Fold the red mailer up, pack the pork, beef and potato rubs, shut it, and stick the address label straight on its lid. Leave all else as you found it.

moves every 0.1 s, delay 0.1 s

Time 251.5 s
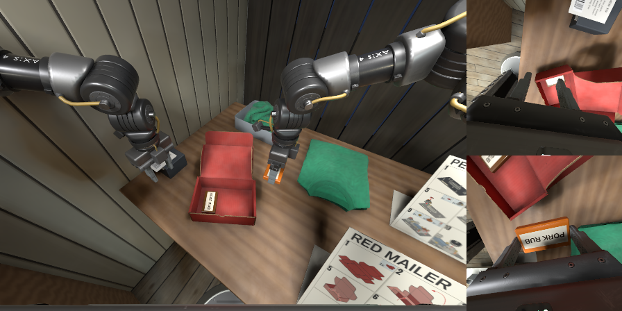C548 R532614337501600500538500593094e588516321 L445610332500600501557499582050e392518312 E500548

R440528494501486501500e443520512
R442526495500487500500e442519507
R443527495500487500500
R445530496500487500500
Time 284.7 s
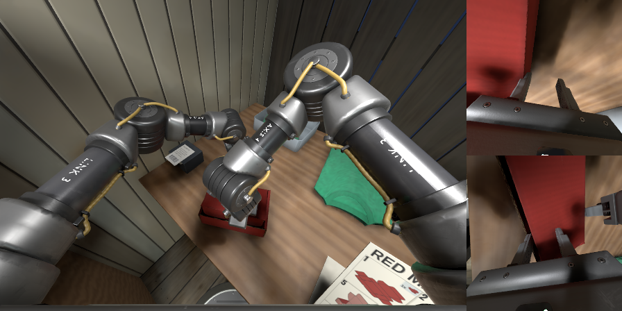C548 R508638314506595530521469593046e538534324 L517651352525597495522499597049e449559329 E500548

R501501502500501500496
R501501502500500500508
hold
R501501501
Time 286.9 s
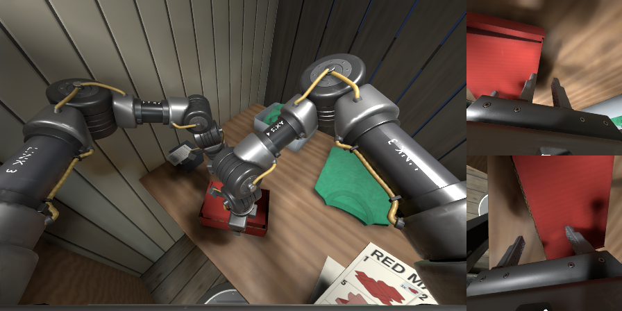C548 R507643308502599510522490597083e547539327 L493637350525597503521492597030e424550329 E500548

R500511499492500502500 L449487486510498501500
R500508499495500501500 L452487487509498501500
R500506499 L457489487508498501500e458490483
L471492491506499501500e474492488
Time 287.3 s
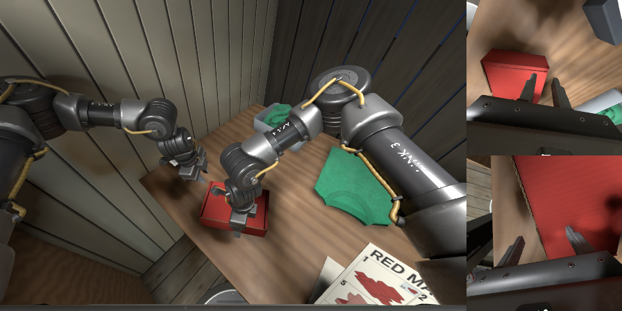C548 R507646308500600500523500597083e554544329 L473631344523596517518479596030e402545323 E500548

R500503499 L484496495e484493492
L494499499e495496497
R500503500499500500500 L498500500e498500499
hold
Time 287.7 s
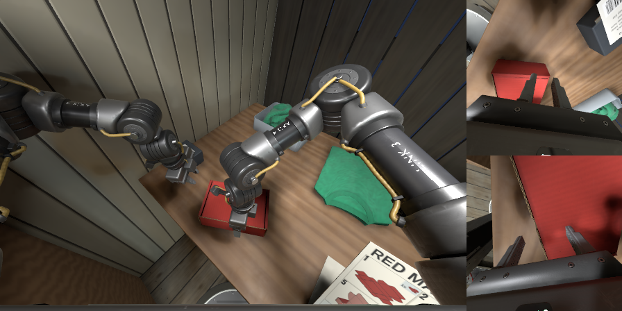C548 R507646308500600501523499597083e554544329 L466629342522595521518475595030e394542320 E500548

hold
hold
R500492500499500500507
R500483502499500501500
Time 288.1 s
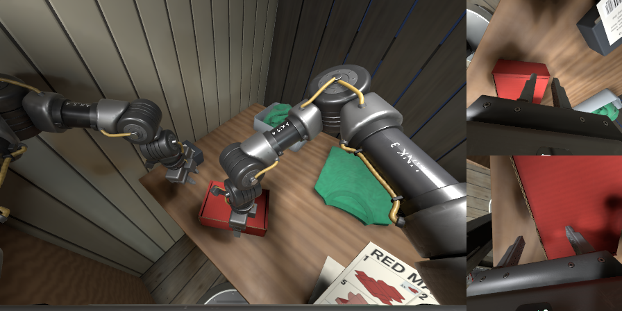C548 R507645308500600501523499597087e553543329 L466629342522595521518475595030e394542319 E500548

R497484517500499504500
R493492532501498508500e525495502
R492496542502497509500e527498502
R493499541502497509500e522503501
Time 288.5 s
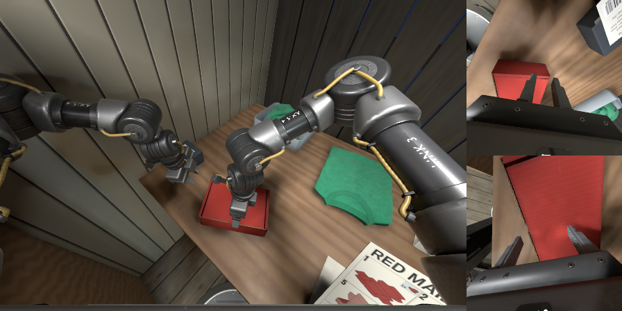C548 R505641317493600502521500598090e559540329 L466629342522595521518475595030e394542320 E500548

R495508527501498506500e513509501
R498516509
R499516500
R499511499 L500499499501500500500
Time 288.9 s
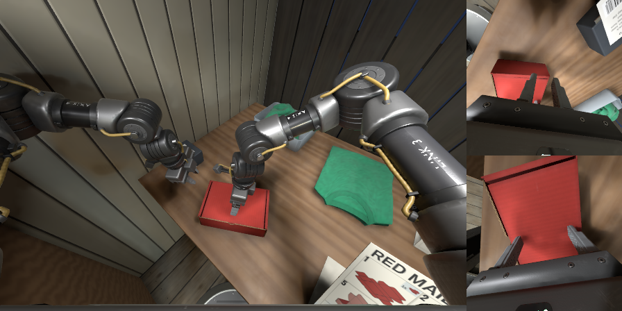C548 R503644326486599502518500598090e565543329 L466629342522595521518475595030e394542319 E500548

R500507504500501500500
R500506510499503500500
R500506518499505500500
R500506524498507501500
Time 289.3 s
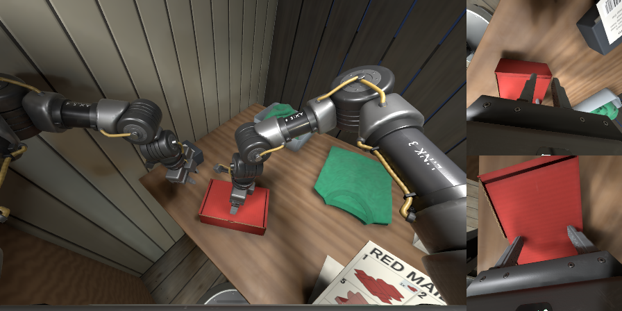C548 R503645329487599505521498598089e565544331 L466629342522595522518474595030e394542320 E500548

R501506527498508501500 L500501502
R502506530498508500500
R503506531498508500500
R502506531498509501500e497503500
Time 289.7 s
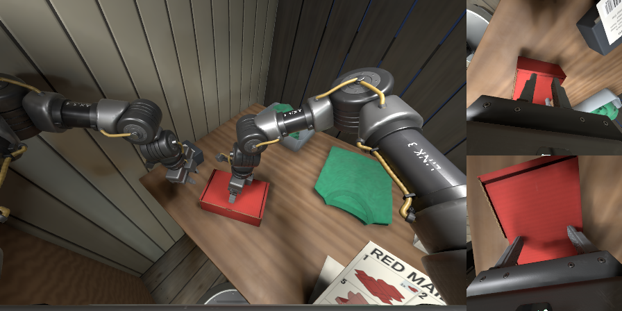C548 R503645340487599506532499595089e565545331 L466629342522595522518474595030e394542320 E500548

R502506531499509501500e497505500
R501506532499509500500e493507500
R502506532499509500500e493508500
R502506533499510501500e493508500
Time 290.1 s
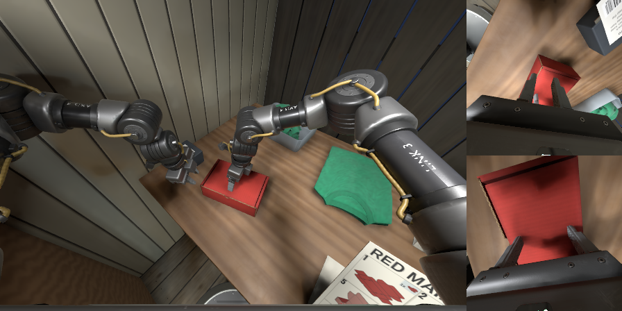C548 R503645352488599507543499590089e563546331 L466629342522595521518474595030e394542320 E500548

R502506532498510501500e491508500
R501506532498509501500
R501506530499508501500
R501506526499507501500
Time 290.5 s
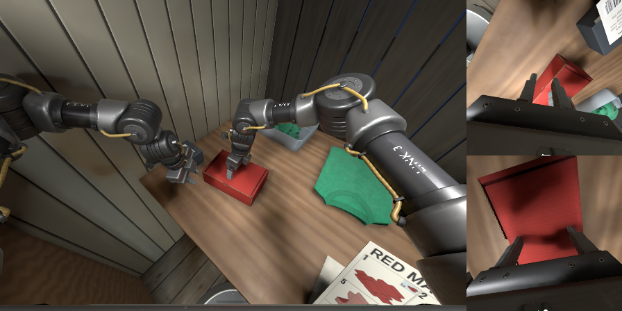C548 R504645365489599509555499584089e559548330 L466629342522595522518474595030e394542320 E500548

R501506519499505501500
R501506511499503501500
hold
R501506502
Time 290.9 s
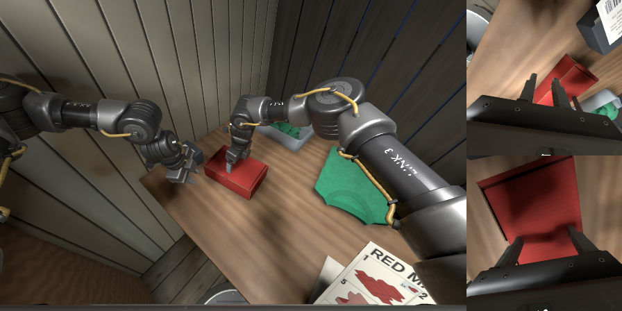C548 R504645371489599509560499580089e555550330 L466629342522595521518474595030e394542320 E500548

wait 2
R501504502 L500499502
R501498502e500494500 L500493502e500491500
R501489502e500485500 L500484502e500482500
R500478500e500478500 L501476501e501476500
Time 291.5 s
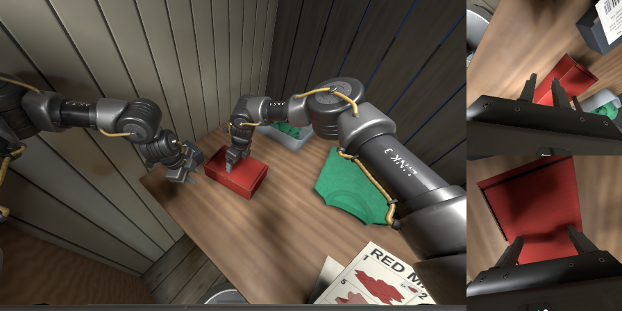C548 R504646371489599509560499580090e555550330 L466629342522595521518475595030e394542320 E500548

R500471498e501474500 L501472498e500475500
R500470498e501473500 L500472498e500474500
R500474499e500476500 L500475499e500476500
R500478500e499478500 L500478501e500477500
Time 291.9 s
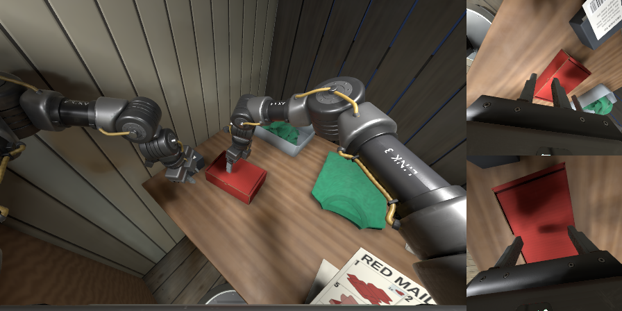C548 R504645371489599509560500580090e555549330 L466628342522595521518475595030e394541320 E500548

R500483501e498480500 L500482501e501480501
R500490500 L500490500e502486501
Le499496500
hold
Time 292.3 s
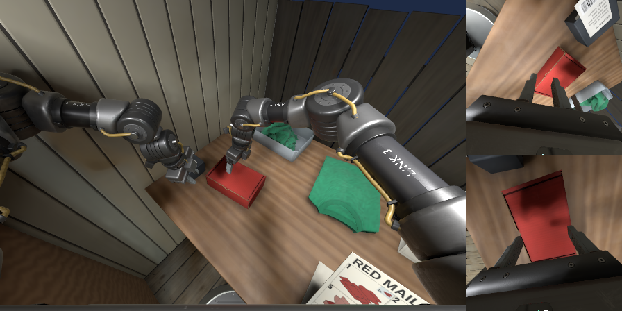C548 R504647371489599508560500580090e555551329 L466630342522595521518475595030e394542319 E500548

hold
R500499501
hold
R502500500500500500460 L499500501501500501500
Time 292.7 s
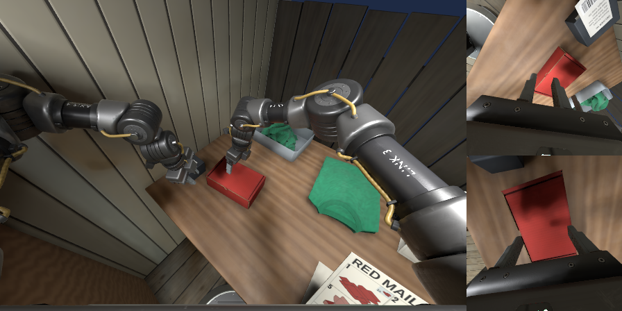C548 R504647371489599508560500580090e555550329 L466629342522595521518475595030e394543319 E500548

R512503500501500501460 L490505509507500503500
R523506502502499503460 L480511517515501505500
R530507503503499504460 L475514521519502507500
R531507503503498504460 L475514522519502507500
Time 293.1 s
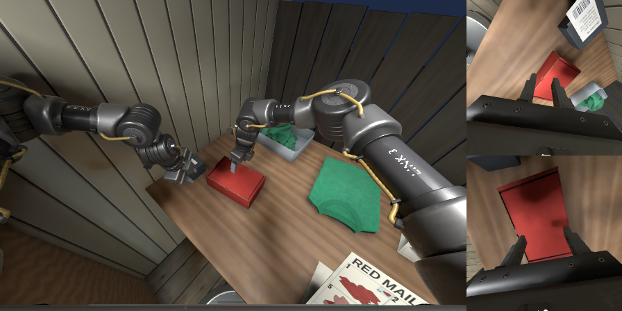C548 R509648371487599510560500580067e561551330 L462632346519593531520466592030e393544319 E500548

R532508503503498504460 L475514521519501507500
R532508503503498504500 L474514521519501507500
R531507503503499504500 L475513520519502507500e483521490
R530507503502499504500 L476512519518502506500
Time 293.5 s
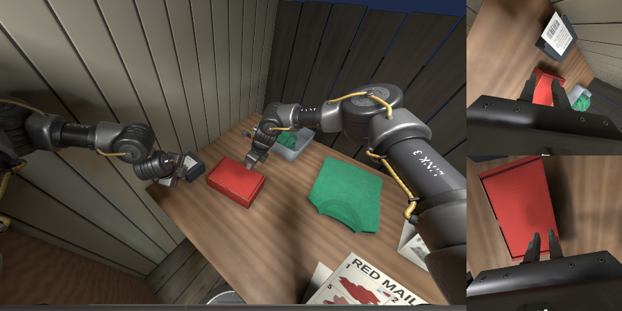C548 R522651373481597514558500582013e577553329 L451638354511583554526445579030e387552316 E500548

R529507503502498504500e529502494 L478511518517502506500
R527506502502498503500 L478511518517502506500
R518503501502499502500 L477514516515501505500e472535471
R507502500 L473518514512500504500e475538469
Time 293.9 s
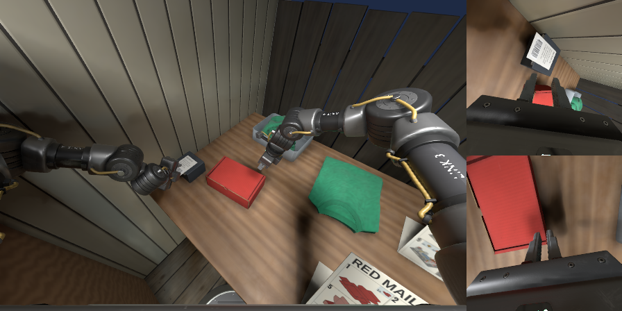C548 R534654374475596517556500583013e590554327 L442643362506568573534430563030e378562309 E500548

L471521514511501503500e485531477
L471522514510501503500e492526483
L475520512509501502500e496524487
L484513508506501501500e498517491
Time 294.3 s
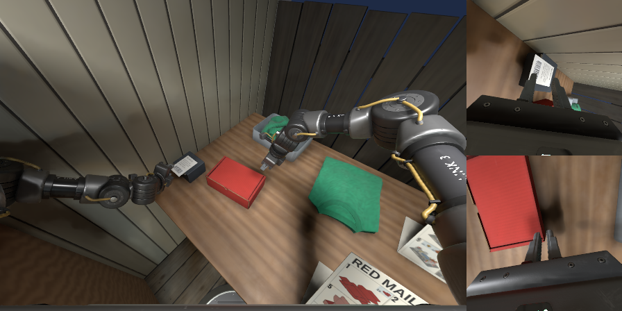C548 R536655374475595517556500583013e592555327 L429653369502556583539423551030e371578298 E500548

L492507504504501501500
hold
hold
R500500500
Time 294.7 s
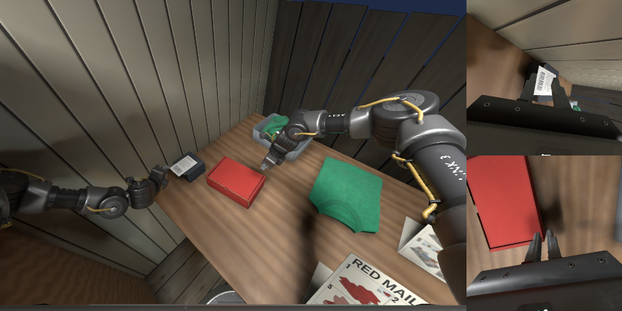C548 R536654374475595517556500583013e592554326 L426655370502552586541421547030e371580297 E500548

hold
L501500501
L506508506
L512518513
L515522516
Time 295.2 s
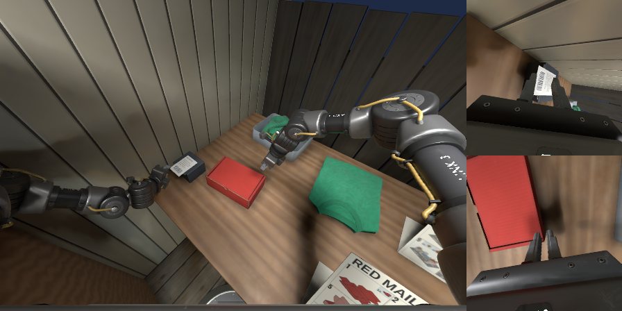C548 R536654374475595517556500583013e592554327 L427657371502552586541421546030e372581298 E500548

L514520515
L511514511
L508509508
L505501505
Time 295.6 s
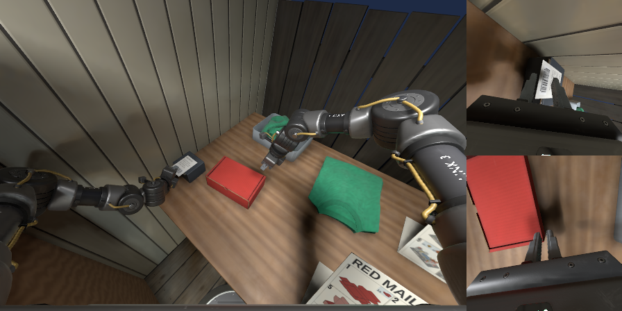C548 R536655374475595517556500583013e592554326 L432665377502552586541421546030e380587301 E500548

L503495503
L502491502
L501491502
L501493501
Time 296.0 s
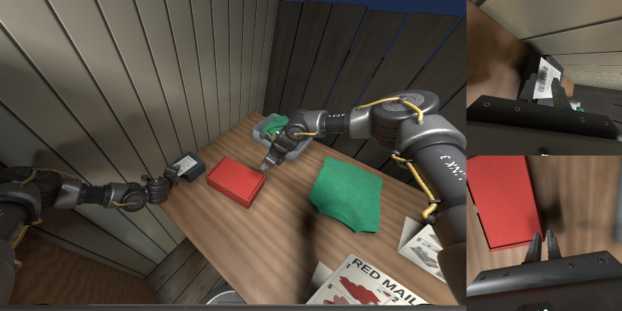C548 R536654374475595517556500583013e592554327 L434663379502552585541421547031e380587303 E500548

hold
hold
L500500500500500500469
hold
hold
